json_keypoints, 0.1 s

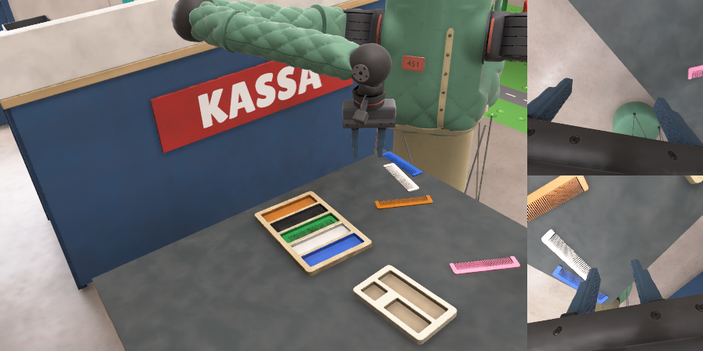R 628 -62 71, -3 -1 -100, 27 -96 0, 43. L 809 427 132, 0 0 -100, 0 -100 0, 110. Camera 1636 174 685, -75 -38 -54, -39 92 -10
{"right": {"points": [632.4, -60.3, 191.1, 620.1, -31.7, 71.1, 636.7, -92.1, 71.3]}, "left": {"points": [809.0, 427.3, 252.3, 808.7, 362.3, 132.3, 808.7, 492.3, 132.2]}}

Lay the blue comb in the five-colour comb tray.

{"right": {"points": [600.8, -47.2, 189.3, 584.3, -19.7, 69.5, 610.2, -76.8, 69.2]}, "left": {"points": [808.9, 427.5, 252.3, 808.8, 362.5, 132.3, 808.7, 492.5, 132.3]}}
